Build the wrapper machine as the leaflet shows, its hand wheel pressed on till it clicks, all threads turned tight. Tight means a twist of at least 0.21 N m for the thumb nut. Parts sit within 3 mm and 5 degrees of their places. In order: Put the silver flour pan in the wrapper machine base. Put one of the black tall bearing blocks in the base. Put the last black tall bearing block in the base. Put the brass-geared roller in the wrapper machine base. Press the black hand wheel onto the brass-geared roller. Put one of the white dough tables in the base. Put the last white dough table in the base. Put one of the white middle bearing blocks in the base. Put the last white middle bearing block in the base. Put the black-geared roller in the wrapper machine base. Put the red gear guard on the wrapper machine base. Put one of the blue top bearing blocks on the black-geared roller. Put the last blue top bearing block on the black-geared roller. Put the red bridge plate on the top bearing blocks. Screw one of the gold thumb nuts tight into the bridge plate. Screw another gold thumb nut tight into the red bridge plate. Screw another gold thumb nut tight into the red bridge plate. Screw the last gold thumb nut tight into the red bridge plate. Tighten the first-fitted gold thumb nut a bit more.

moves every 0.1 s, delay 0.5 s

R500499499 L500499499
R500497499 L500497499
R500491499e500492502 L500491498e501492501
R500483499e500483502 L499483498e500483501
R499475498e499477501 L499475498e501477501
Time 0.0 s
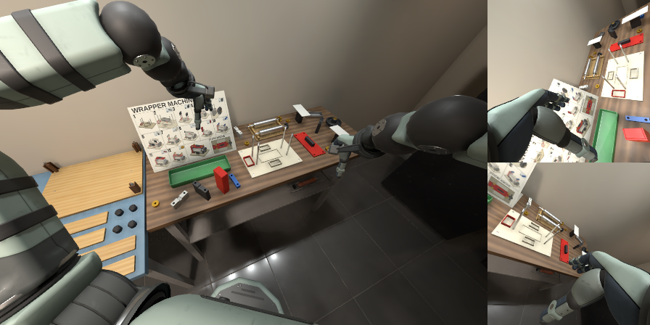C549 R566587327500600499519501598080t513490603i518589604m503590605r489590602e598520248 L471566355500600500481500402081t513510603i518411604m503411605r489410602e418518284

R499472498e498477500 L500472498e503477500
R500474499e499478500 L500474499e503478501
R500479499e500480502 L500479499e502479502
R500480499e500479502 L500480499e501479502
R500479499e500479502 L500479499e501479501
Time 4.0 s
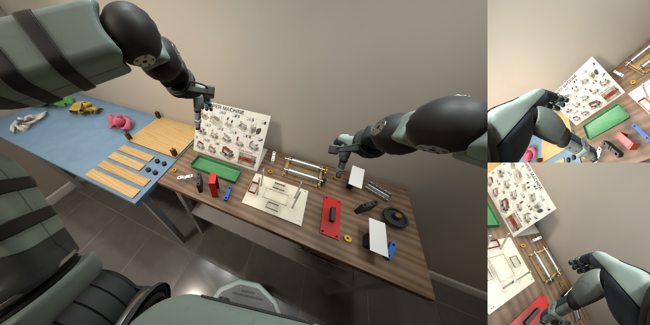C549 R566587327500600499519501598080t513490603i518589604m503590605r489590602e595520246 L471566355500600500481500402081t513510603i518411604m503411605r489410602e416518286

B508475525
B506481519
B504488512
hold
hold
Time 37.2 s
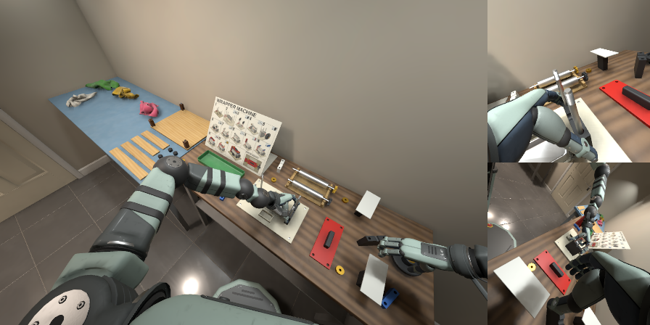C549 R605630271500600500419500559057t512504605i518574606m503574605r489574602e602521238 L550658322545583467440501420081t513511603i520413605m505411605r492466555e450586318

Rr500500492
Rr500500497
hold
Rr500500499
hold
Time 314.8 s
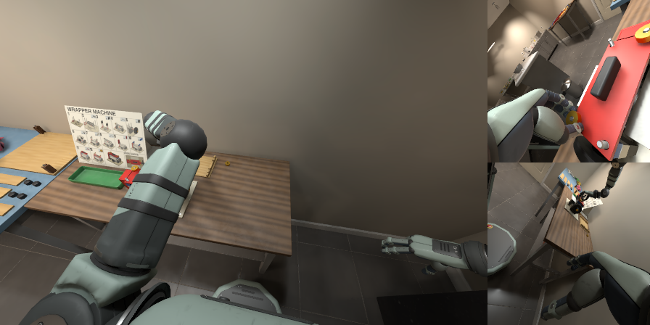C549 R606623272500600500419500559079t513493604i520585606m505585605r491534555e622580199 L424632340499600501550500587018t514475604i521445605m504445605r492464547e471557313

Lt510492498m501515493
Lt509500502i496513496m502511495r500501501
Lt507518508i498502499m504497499r500502505
Lt505534510i499491499m501485500
Lt505538510i500489499m501483500r500501505
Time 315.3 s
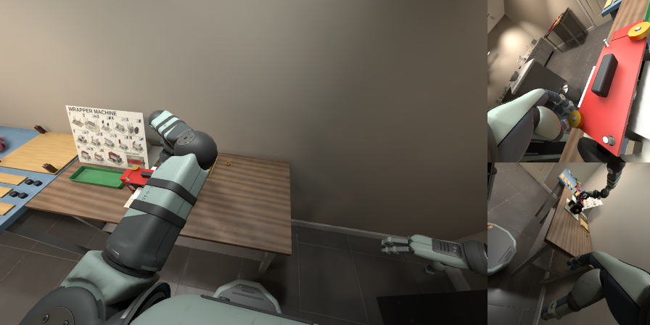C549 R607623272500600500419500559079t513493604i520585606m505585605r491534555e622580200 L426632340500600500558500582000t502453594i522446605m503450604r492464547e474562314

Lt508542507i499489499r500500505
Lt509528502i498493500r500500504
Lt503507500i498498500
Lt500496500i499501500
Li500502500
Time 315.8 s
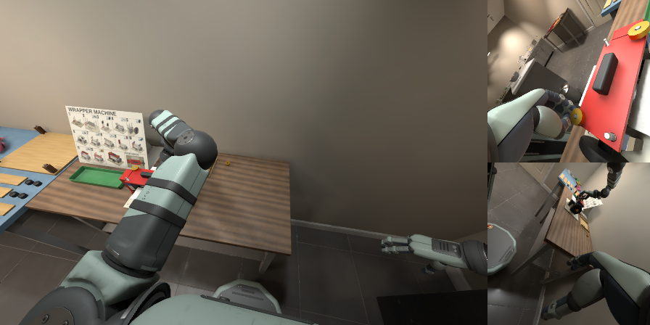C549 R606623272500600500419500559079t513493604i520585606m505585605r491534555e621580201 L426631340500600500558500581000t505456596i521441606m505445605r492466551e474561314

Lt499496500
hold
hold
hold
hold
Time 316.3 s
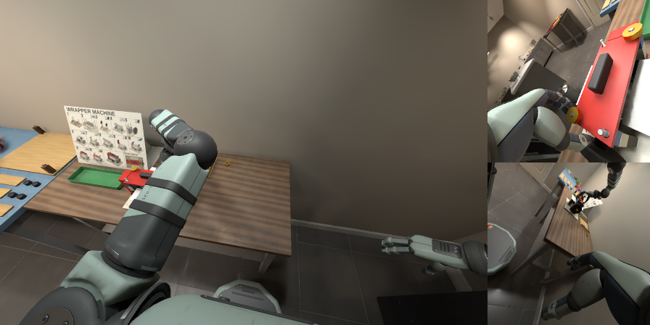C549 R606623271500600500419500559079t513493604i520585606m505585605r491534555e621580199 L426632340500600500558500581049t514493604i519431605m505432605r492466556e474561312

L499497498
L499494499
L499495499
L499498499
hold
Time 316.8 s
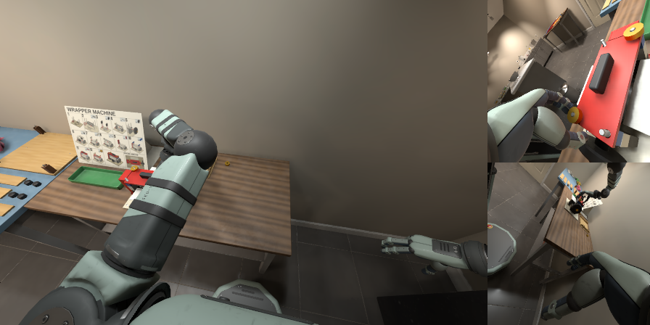C549 R606623272500600500419500559079t513493604i520585606m505585605r491534555e621580199 L426632340500600500558500581045t513490604i520432605m505432605r492466556e473561313

hold
hold
hold
hold
L498499499
hold
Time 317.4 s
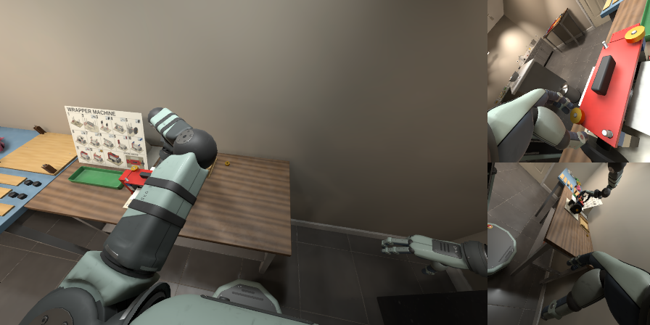C549 R606623272500600500419500559079t513493604i520585606m505585605r491534555e621580199 L426630341500600500558500581045t513490604i520432605m505432605r492466556e473560313

L498500499
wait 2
L496501497500492500500
L494503496500483500500e470486506
L493504495500470500500
L494504496501461500500
L495502498501455499500e420474495
L498500498501453499500e425477488
L503498497500451499500
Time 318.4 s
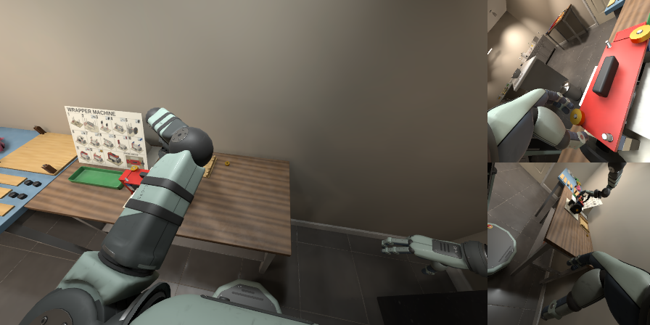C549 R606623272500600500419500559079t513493604i520585606m505585605r491534555e620580199 L424630340499600500552500586045t513490604i520432605m505432605r492466556e471560313

L502499498500449500500
L502500499500447499500
L501500500500447499500
L500500500500449500500
R499499499 L499500499500451500500e479481477
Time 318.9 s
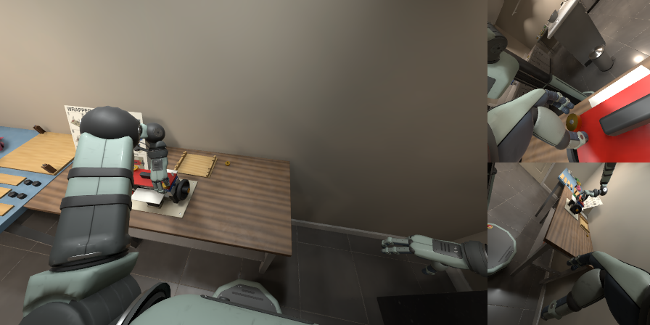C549 R606623271500600500419500559079t513493604i520585606m505585605r491534555e622580199 L423631339500600501478499598045t513490604i520432605m505432605r492466556e437547313

L499500498501462500500
L499499498501478500500
L500499499500492500500
L500500500
L500500500500500500500
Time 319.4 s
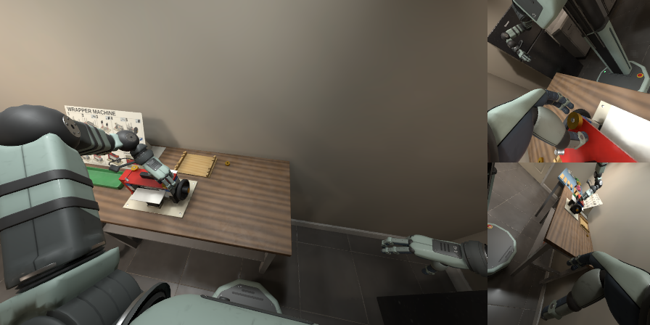C549 R606623272500600500419500559079t513493604i520585606m505585605r491534555e621580199 L424631340499600500408499538045t513490604i520432605m505432605r492466556e416541303

hold
hold
hold
hold
hold
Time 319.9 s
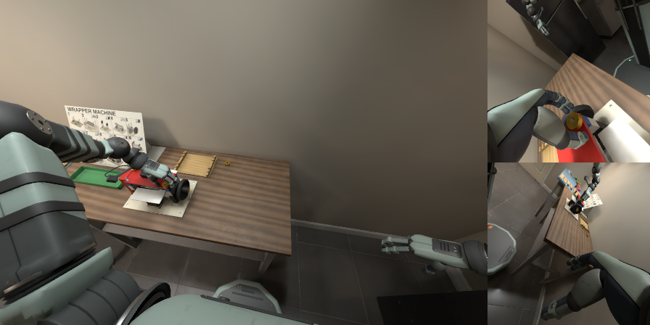C549 R606623272500600500419500559079t513493604i520585606m505585605r491534555e621580199 L424631340499600500401499510045t513490604i520432605m505432605r492466556e411536298

hold
L500500499
hold
L500499499
hold
Lt500497500i500503500m500504500
L499500500t500495500i500505500m500505500
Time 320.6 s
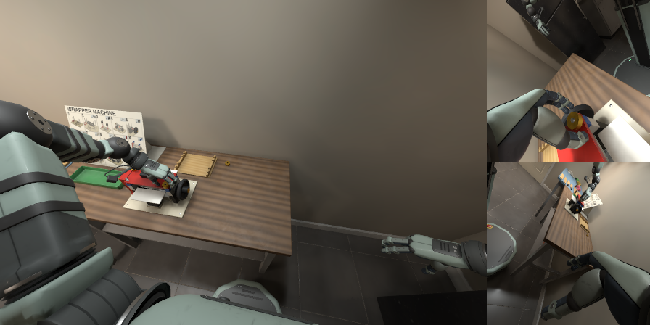C549 R606623272500600500419500559079t513493604i520585606m505585605r491534555e621580199 L424631340499600501401499510045t513490604i520432605m505432605r492466556e412536298

Lm500505500
L499500500t500496500i500505500m500505500
Lt500496500i500505500m500505500
Lt500496500i500505500m500505500
Lt500496500i500505500m500505500
Lt500496500i500505500m500505500
L499499499500505500500t500496500i500503500m500506500
L497499499500514500500t500496500i500499500m500500499
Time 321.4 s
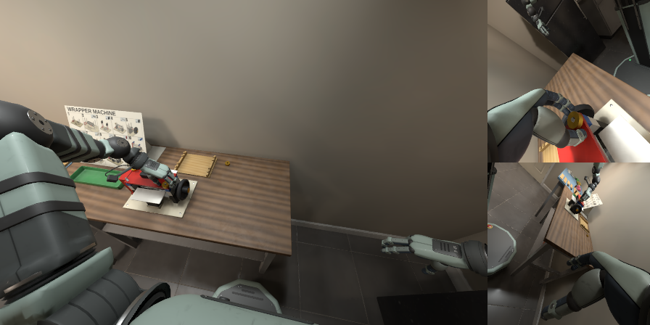C549 R606623272500600500419500559079t513493604i520585606m505585605r491534555e621580199 L424631340499600501401499510035t513485604i520438605m505438605r492466556e412536298

L497500499500521500500t500495499i500504499m500504498
L497500500500523500500t501483495i499511497m500511495r500500498
L498500500500519500500t502473489i498518494m499517493
Lt502470486i497519493m499519491r500500497
Li497520493
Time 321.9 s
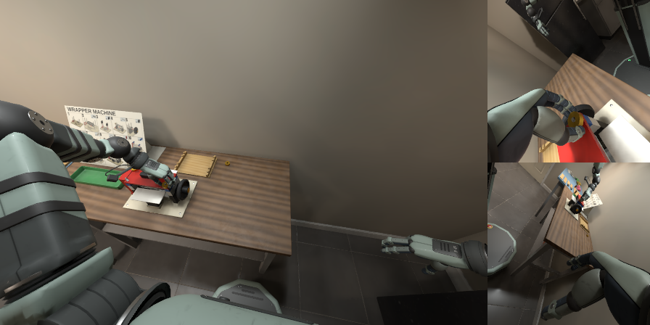C549 R606623272500600500419500559079t513493604i520585606m505585605r491534555e621580199 L424631340500600501401499513023t513480604i520443606m505444606r492466556e412537299

L498499499t499471487m501518492r500500498
Lr500500498
L498499499500504500500r500500498
L498499499500511500500
L498500499500516500500t497470486i497519493r500500498
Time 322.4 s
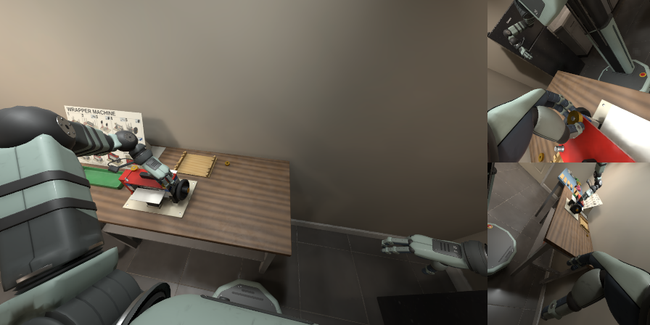C549 R606623272500600500419500559079t513493604i520585606m505585605r491534555e621580199 L423631340500600500410499543018t516475604i520444605m504445605r492466553e414541303

L498500499500518500500
L498499499500514500500
L497499499500507500500t493470486m498515493r500499498
hold
Lt490470486
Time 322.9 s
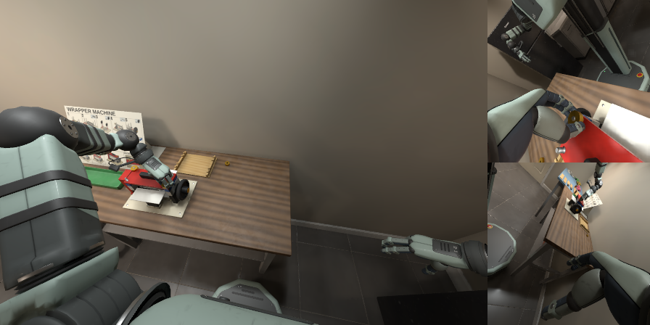C549 R606623272500600500419500559079t513493604i520585606m505585605r491534555e621580199 L423631340500600501413500550018t518476604i520445606m506446605r492466550e415542303

hold
L498500499500504501500
L498499499500509501500t490471486m501515492r500499499
L498499499500513500500
L498499499500514500500t488471486
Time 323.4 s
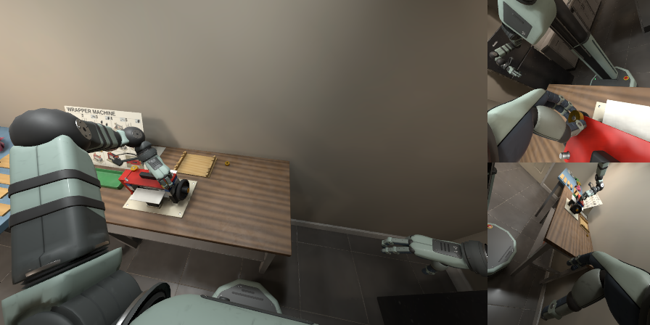C549 R606623272500600500419500559079t513493604i520585606m505585605r491534555e621580199 L424631340500600500424500565017t521475604i519444606m504447605r492465548e417544306

L497499499501511500500
hold
hold
Lt497472487i498522491m500514493
hold
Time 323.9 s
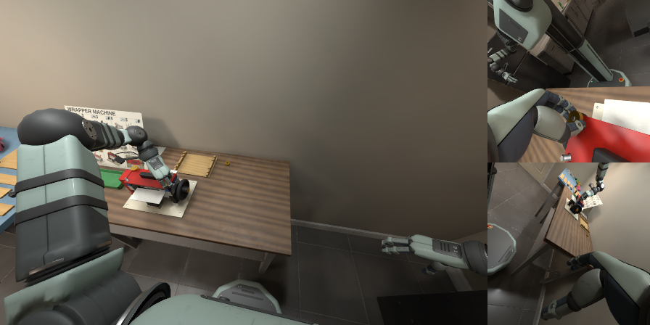C549 R606623272500600500419500559079t513493604i520585606m505585605r491534555e621580199 L424631340500600500431500572017t520475604i519444606m504448605r492464547e419545307

Lt497485495i500511497m500507497
Lt501500500i500500501m501500500
Lt500501500i500499500m500499500
hold
L497500498t499500499i500500499m500500499
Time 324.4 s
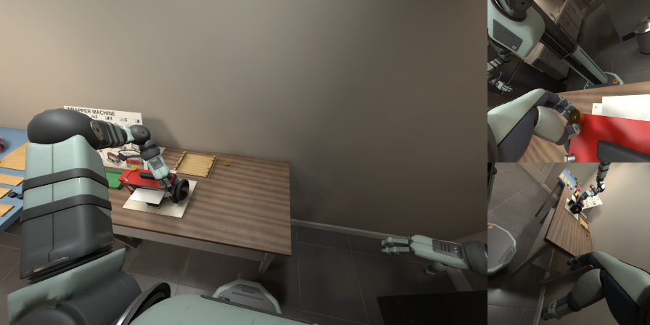C549 R606623271500600500419500559079t513493604i520585606m505585605r491534555e621580199 L424631340500600501437499578017t511475603i519443606m504448605r492464547e420545308

Lt499501500i499500500m501500500
Lt500505500i499496500m501496500
Lt501508500i500493499m501490499r500501504
Lt501510501i501491499m502486499
Li501495499m502487499r500501504
Lt501505500m501495500r500501505
Lt501502500i500501500m500501501
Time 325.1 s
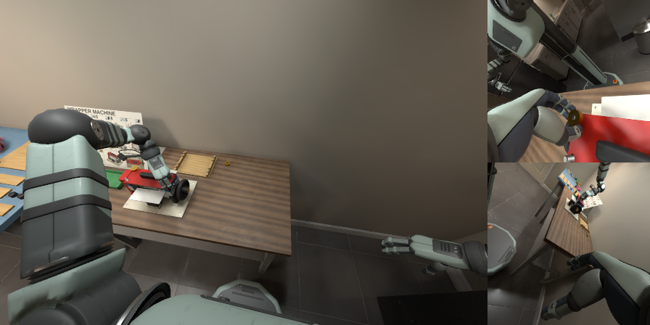C549 R606623272500600500419500559079t513493604i520585606m505585605r491534555e621580199 L424631341500600501438499578022t511477604i519440606m504445605r492464547e421545308

Lr500501504
hold
hold
L500499498500494500500
L500499497500485500500
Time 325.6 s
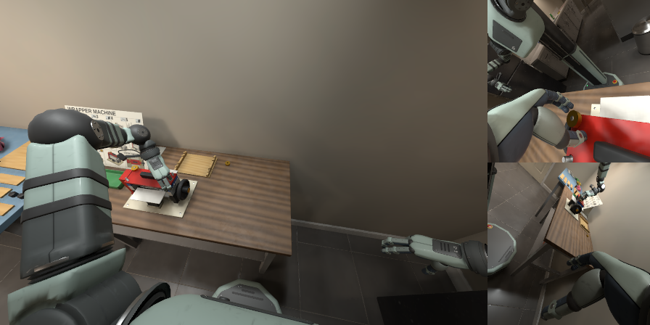C549 R606623272500600500419500559079t513493604i520585606m505585605r491534555e621580199 L424631341500600501438499578044t512488604i520432605m506430604r492465552e421545308

L500500497500471500500
L500500498500459500500
L500499498500456499500
L500499498500460499500
L500499499500475500500
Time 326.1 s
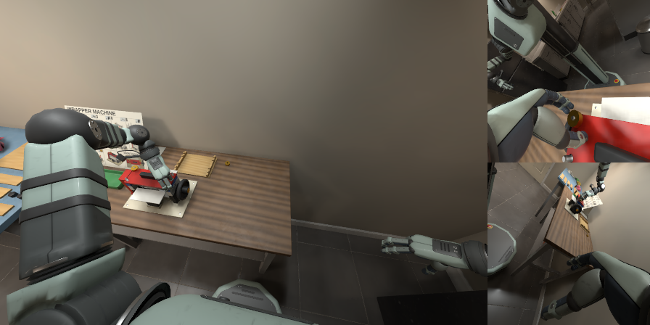C549 R606623272500600500419500559079t513493604i520585606m505585605r491534555e621580199 L424631340500600501433499574044t513489604i520433605m506432605r492466556e420545308

L500499500500489500500
L500500500
hold
L500500499501500500500
hold
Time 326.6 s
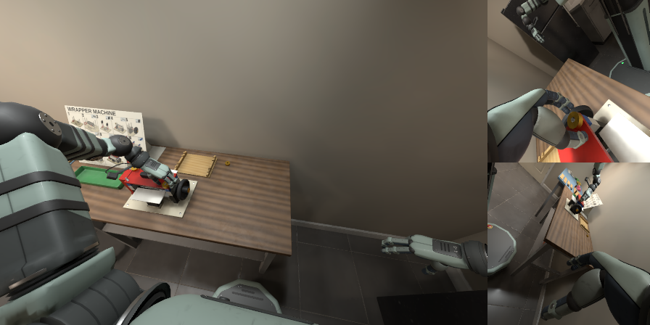C549 R606623272500600500419500559079t513493604i520585606m505585605r491534555e622580199 L424631340500600500401500515044t513489604i520433605m506432605r492466556e413538300

L499499498500500500500
hold
hold
Lt500498500i500502500m500502500
L499499498t500495500i500505500m500505500
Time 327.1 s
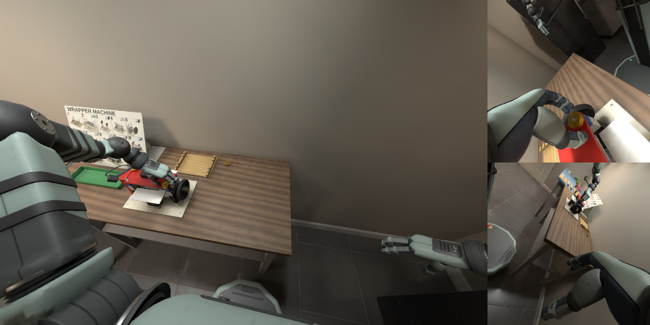C549 R606623272500600500419500559079t513493604i520585606m505585605r491534555e621580199 L424631340500600501400500510044t513489604i520433605m506432605r492466556e412536298

Lm500505500
Lt500495500i500505500m500505500
Lt500496500i500504500m500506500
L499500499t500496500i500504500m500506500
Lt500496500i500504500m500506500
L499500499500502500500t500496500i500504500m500503500
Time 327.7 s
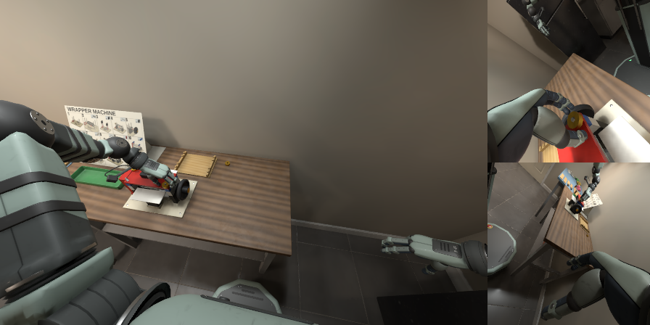C549 R606623272500600500419500559079t513493604i520585606m505585605r491534555e621580199 L424631340500600501400500510038t513486604i520436605m506436605r492466556e412536298

L498499499500510500500t500496500i500504500m500500499
L497500500500518500500t500496500i500504500
L497500500500522500500t500495500i500499500
L498500499500522500500t500494499i500503499m499505499
L498500499500515500500t501483494i499511497m499512496r500500498
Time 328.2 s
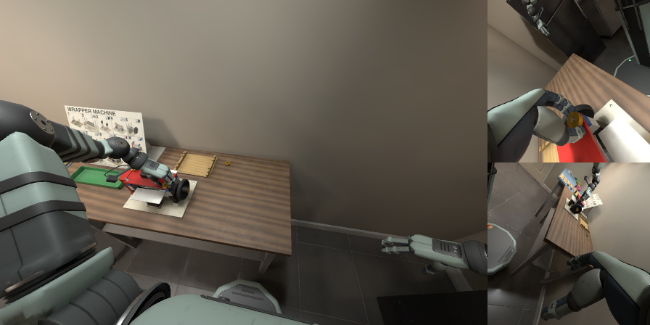C549 R606623272500600500419500559079t513493604i520585606m505585605r491534555e621580199 L424631340500600501401500510026t513481604i520441605m506442606r492466556e412536298

Lt502474488i498517494m499517493
L499499499t501478491i498514496m500514495r500500497
Lt500476489i498515495m500515494
L499499499501501500500t501471486i497517494m500517493r500500498
L500499501501509500500r500500498
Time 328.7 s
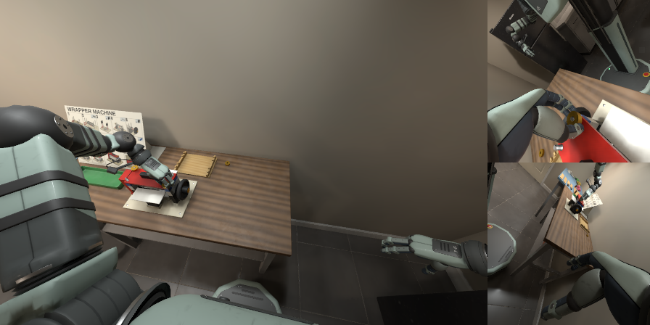C549 R606623272500600500419500559079t513493604i520585606m505585605r491534555e621580199 L423631340500600500409500542021t514476605i520443605m505442605r492466556e414541302

L501499502500518500500r500500498
L501499502500523500500r500500498
L501499501500523500500t497472486i499518493r500500498
L500499501500515500500
Lt493472487m500514494r500499498
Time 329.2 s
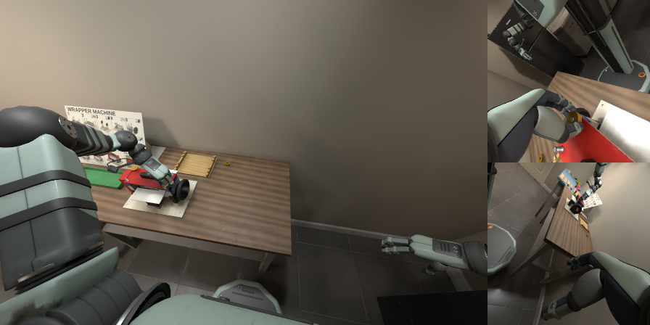C549 R606623272500600500419500559079t513493604i520585606m505585605r491534555e621580199 L423631340500600501411499545017t515474604i519444605m505443605r492466552e414541303

hold
Lt490472487i497519493m501513494
L499499500501502501500
L500499500501506501500t489472486r500499499
L500499501500511500500
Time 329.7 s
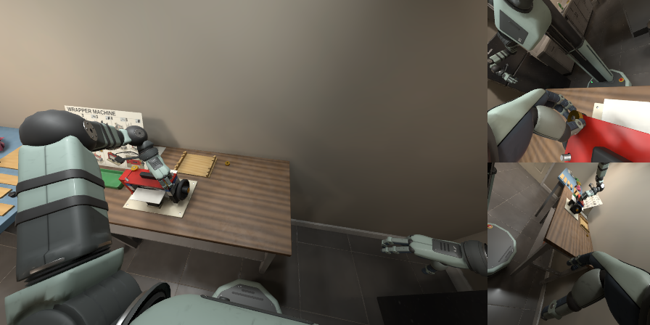C549 R606623272500600500419500559079t513493604i520585606m505585605r491534555e621580199 L424631340500600500430500571016t521473603i520443605m504446605r492466549e418545307

L500499501500513500500t487472486
L500499501500513500500
L500499501500509500500t485472486r500499500
hold
hold
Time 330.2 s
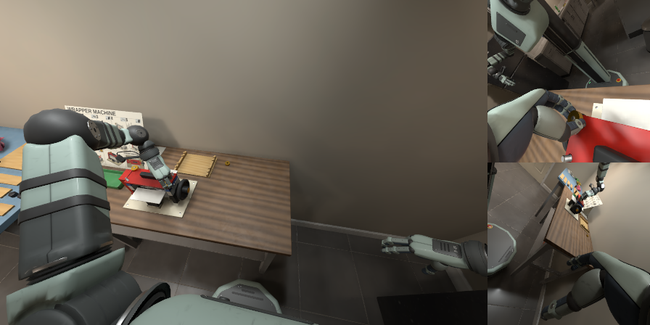C549 R606623272500600500419500559079t513493604i520585606m505585605r491534555e621580200 L424631341499600501433499575016t521473603i518443605m504446605r492465547e420545308

L500499501501502500500t492486495i500510497m500507497
Lt501500500i500501500m500501500r500501500
Lt500501500i500499500m500499500
hold
Lt497501500m500499500
Lt498501500i499500500m500499500
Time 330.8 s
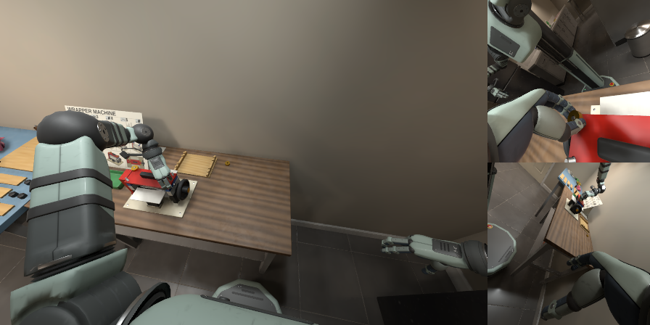C549 R606623272500600500419500559079t513493604i520585606m505585605r491534555e621580200 L424631341499600500444500583016t522473603i518443605m504446605r492463547e422547309

Lt497505500i499497500m500495500
Lt493512501i500492500m501490500r500501504
Lt492513501i502489500m501488500r500502505
Li502494500m501493500r500501506
Lt496504500i501499500r500501505
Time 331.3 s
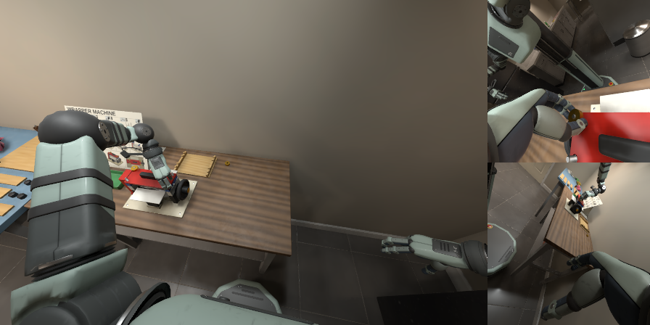C549 R606623272500600500419500559079t513493604i520585606m505585605r491534555e621580199 L424631341499600501445499583021t524475603i518440606m504444605r492464547e422547309

Li501502500
Lt498500500i500502500r500500502
hold
hold
L499497498
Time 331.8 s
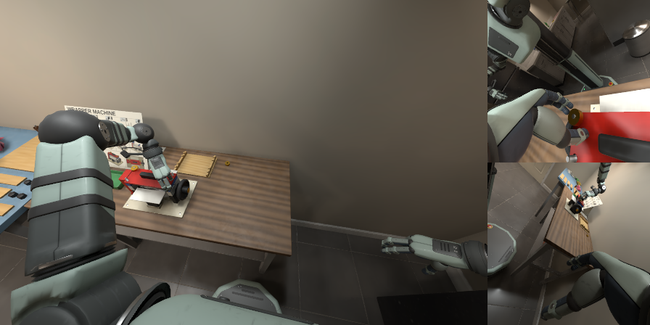C549 R606623272500600500419500559079t513493604i520585606m505585605r491534555e621580199 L424631341499600501445499584044t515488604i519430606m505432605r492466552e423547309

L499492498
L500481499
L499472500500498500500
L497470503500491500500
L494476506500482499500
L490487511500470499500
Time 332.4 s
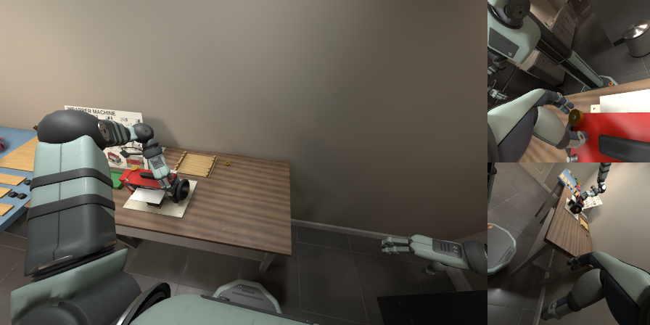C549 R606623272500600500419500559079t513493604i520585606m505585605r491534555e621580199 L424630341499600501445499584044t513489604i520432606m505432605r492466555e423546309

L487498516500461500500
L485504519500457500500
L485506519500456500500
L486506519500455500500
L486506519500454500500
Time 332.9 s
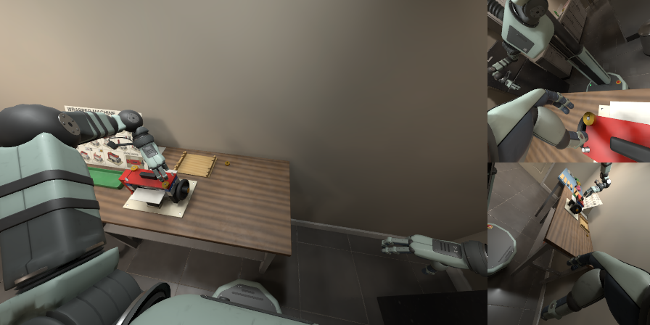C549 R606623272500600500419500559079t513493604i520585606m505585605r491534555e621580199 L422618343500600501430499571044t513489604i519432606m505432605r492466555e416541304

L486506518501455501500e490491485
L485506518501454501500e493489486
L486505518501454500500e496490489
L486505519500455500500e500491493
L486506520500455501500
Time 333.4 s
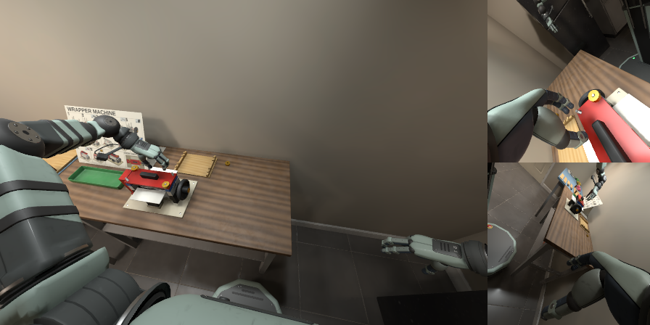C549 R606623272500600500419500559079t513493604i520585606m505585605r491534555e621580199 L416620354500600500400500499044t513489604i519432606m505432605r492466555e405542296

L486505520501455501500
L486505519501455501500
L486505518501455500500
L486505519501455500500
L485506519500454500500
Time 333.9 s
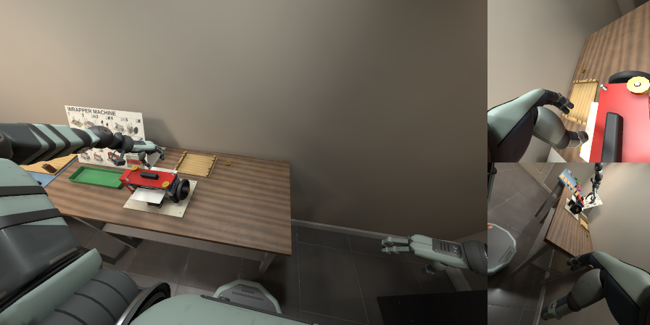C549 R606623272500600500419500559079t513493604i520585606m505585605r491534555e622580200 L408624365500600499435499424044t513489604i519432606m505432605r492466555e401537290

L485506520500454501500
L485506520501454501500
L486507518501456501500
L487509516500459500500
L490516512500468500500
